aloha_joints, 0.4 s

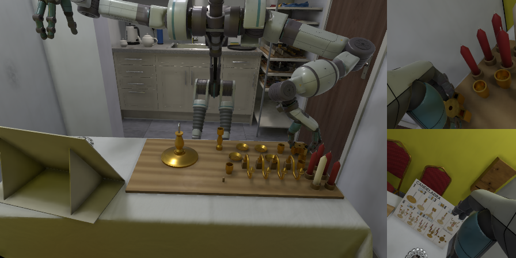R joints 33 97 13 113 89 -72 26, 604 -510 488, 0 0 -100, 100 0 0, 119, tips 21 -14 152, 30 130 154, 6 130 155. L joints 73 72 -77 128 38 -104 136, 504 419 50, 0 0 -100, -20 -98 0, 41, tips 21 -27 153, 33 -86 154, 10 -90 154. Torso joints 454. Base. Camera 1419 96 565, -88 -14 -46, -16 99 1
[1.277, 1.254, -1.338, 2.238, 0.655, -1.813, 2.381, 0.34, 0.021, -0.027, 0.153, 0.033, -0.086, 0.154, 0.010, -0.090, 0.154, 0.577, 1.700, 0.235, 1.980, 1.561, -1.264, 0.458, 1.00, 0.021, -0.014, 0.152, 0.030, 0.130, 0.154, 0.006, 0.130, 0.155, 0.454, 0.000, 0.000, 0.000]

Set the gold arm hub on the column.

[1.344, 1.248, -1.311, 2.292, 0.721, -1.897, 2.369, 0.22, 0.024, -0.054, 0.145, 0.032, -0.071, 0.151, 0.009, -0.076, 0.150, 0.581, 1.697, 0.235, 1.978, 1.561, -1.267, 0.455, 1.00, 0.021, -0.014, 0.152, 0.030, 0.130, 0.154, 0.006, 0.130, 0.155, 0.453, 0.000, 0.000, 0.000]
